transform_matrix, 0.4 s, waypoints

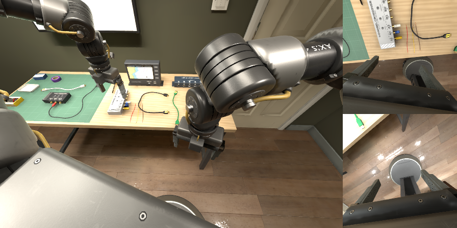R 316 23 931, 0 0 -100, 0 -100 0, 110. L 452 443 933, 0 0 -100, 0 -100 0, 110. Camera 122 28 1315, 61 23 -76, 36 -93 0
right matrix: 1.000 0.000 0.000 0.316 0.000 -1.000 0.000 0.023 0.000 0.000 -1.000 0.931; gripper: 0.110
left matrix: 1.000 0.000 0.000 0.452 0.000 -1.000 0.000 0.443 0.000 0.000 -1.000 0.933; gripper: 0.110

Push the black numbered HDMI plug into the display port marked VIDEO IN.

right matrix: 1.000 -0.019 0.000 0.316 -0.019 -1.000 0.000 0.018 0.000 0.000 -1.000 0.931
left matrix: 1.000 -0.019 -0.001 0.461 -0.019 -1.000 -0.001 0.434 0.000 0.001 -1.000 0.933
